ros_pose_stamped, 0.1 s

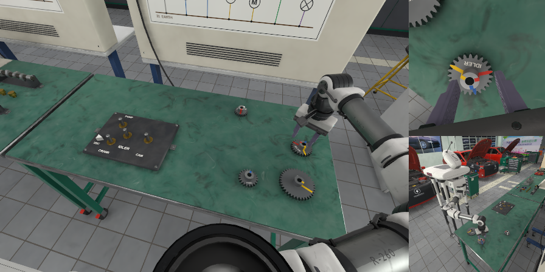R 760 -229 60, -1 0 -100, 50 87 0, 50. Base. Head 13 50. Camera 245 18 602, 63 15 -76, 23 -97 0
pose: {position: {x: 0.7599, y: -0.2287, z: 0.0605}, orientation: {x: -0.259, y: -0.966, z: 0.000, w: 0.003}}
gripper: {position: 0.0498}
base: {forward: 0.0000, left: 0.0000, turn_left: 0.000}
head: {pan: 0.229, tilt: 0.871}

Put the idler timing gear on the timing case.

pose: {position: {x: 0.7597, y: -0.2338, z: 0.0415}, orientation: {x: -0.259, y: -0.966, z: 0.001, w: 0.002}}
base: {forward: 0.0001, left: 0.0001, turn_left: 0.000}
